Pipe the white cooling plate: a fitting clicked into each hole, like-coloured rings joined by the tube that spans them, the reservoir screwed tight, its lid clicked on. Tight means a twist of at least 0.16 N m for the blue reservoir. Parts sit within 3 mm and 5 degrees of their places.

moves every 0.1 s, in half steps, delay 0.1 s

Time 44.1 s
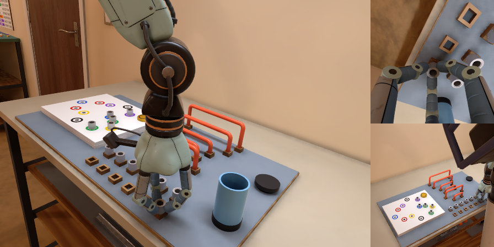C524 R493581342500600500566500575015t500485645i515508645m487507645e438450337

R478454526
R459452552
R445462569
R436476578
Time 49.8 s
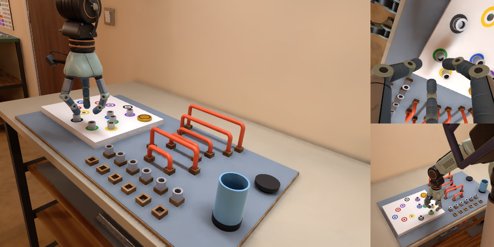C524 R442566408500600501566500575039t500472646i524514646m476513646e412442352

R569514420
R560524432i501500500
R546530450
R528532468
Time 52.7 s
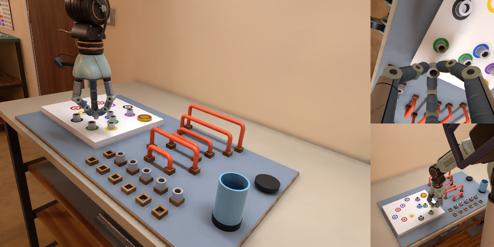C524 R440566417501600499566500575015t500486645i515508646m486507645e412446359

R445506592
R445510589
R452520576
R461526560
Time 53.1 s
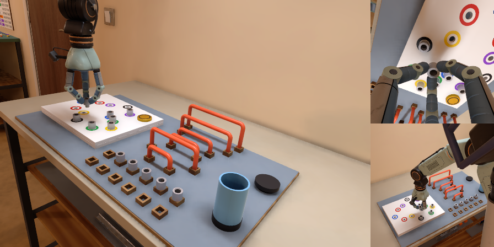C524 R428568436501600499566500575015t500486645i515508646m486507645e410452371

R479526536
R492524514
R497516503t500505498i492496496m508497497
Rt500503499i493497497m506498498
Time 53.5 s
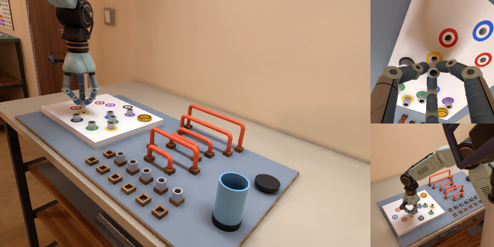C524 R424573443501600500566500575015t500486645i515508646m486507645e410456376

hold
hold
R501508501m507498497
R500518503
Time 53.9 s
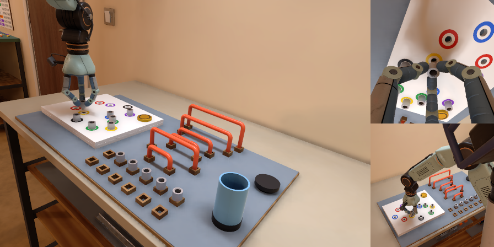C524 R424573443500600500566500575016t500485646i515508646m486508646e410456377

R500522503
R499522501
R500514500
hold
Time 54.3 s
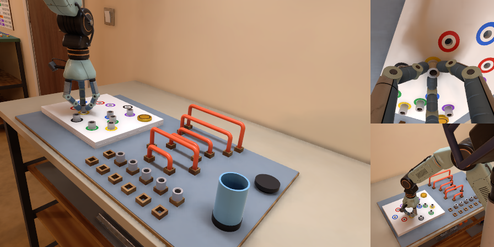C524 R424578443500600500566500575016t500485646i515508646m486508646e410458379

hold
R500504500t500506497i491496495m509496495
R500508500t500512494i483491490m517491490
R500514500t500517490i477488484m523488484
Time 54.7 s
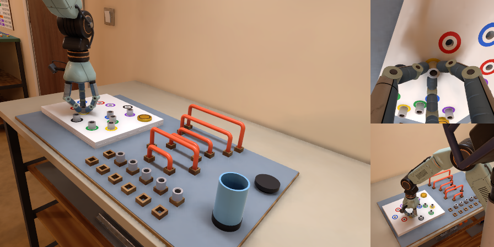C524 R424579443500600500566500575014t500486645i514508645m486507645e410458379

R500520500t500520489i474486482m526486482
R500522500t500522487i471485479m528485479
R500526500t500524485i469483476m530483476
hold
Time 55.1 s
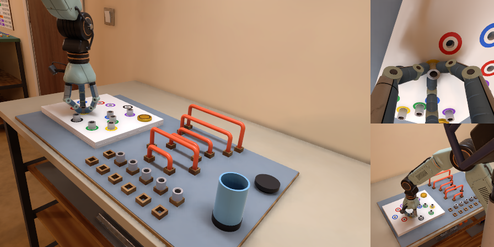C524 R424580443501600501566499575013t500487644i514507644m487506644e411459380

hold
R500510500t500518490i476486484m524487484
R500494500t500506497i491495496m509495496
R500480500t500499500i501500500m499500500
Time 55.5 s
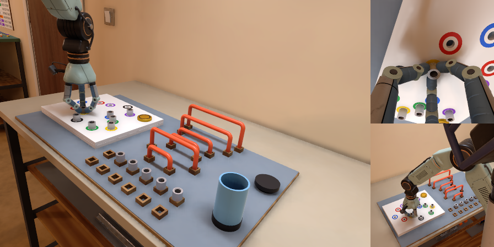C524 R424579443500600500566500575013t500487644i514508645m487507644e411458379

R504464496t500497500i502501500m498501500
R518446473t500496499i503502499m497502499
R536446446t500488501i508505500m491506501
R550462428t500488502i508505501m491506502
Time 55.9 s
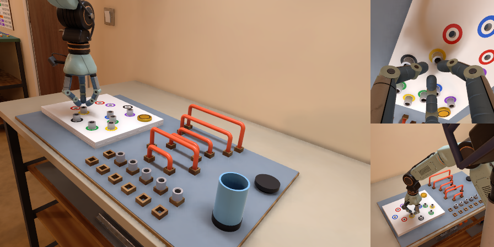C524 R428570437500600500566499575022t500481644i518510645m483508644e411452371

R557476418i506504502m492505502
R558486414i503503501m496503501
R561490411t500498501i502502501m498502501
R561496411
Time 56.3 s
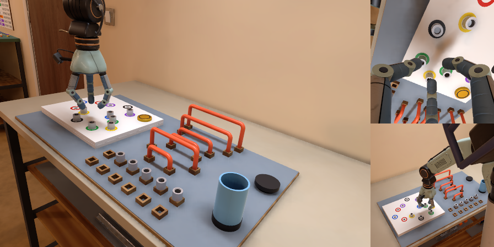C524 R441566419500600501566499575039t500472646i524514646m476513646e413446359

R562500410
R561504411
R559506413
R559512413
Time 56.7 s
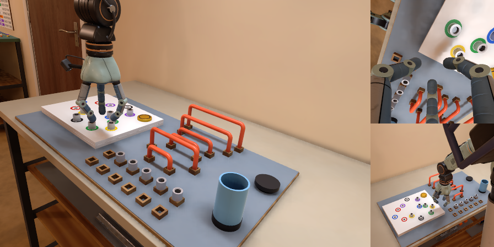C524 R454566399500600501566499575041t500471647i525514646m475514647e415443350

R558516414
R550522428
R537526444
R523526467
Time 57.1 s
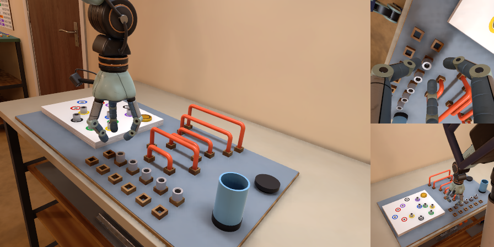C524 R465571383500600501566499575041t500471647i525514646m475514647e419443347

R511524486
R504514496
hold
R500500500
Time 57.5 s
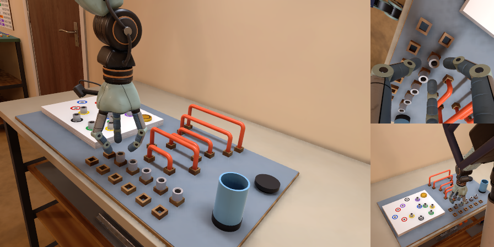C524 R466574381500600500566500575041t500471647i525514646m475514647e421444348

hold
R500504500t500507500i495497500m505497500
R500520500t500513500i490494500m510494500
R500534503i490494500m510494500
R500534503t500506500i496497500m505497500
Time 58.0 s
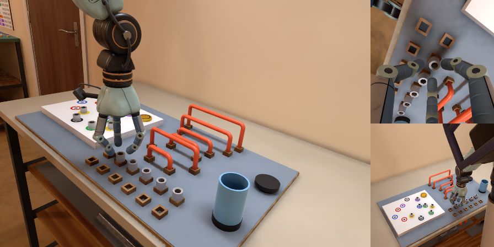C524 R466578381500600500566500575023t500482647i518510647m483510647e424446350

R500524500i498499500m502499500
R499514499t500504498i495498498m505498498
Rt500508497i491495496m509495496
Rt500508496i490495495m510495495
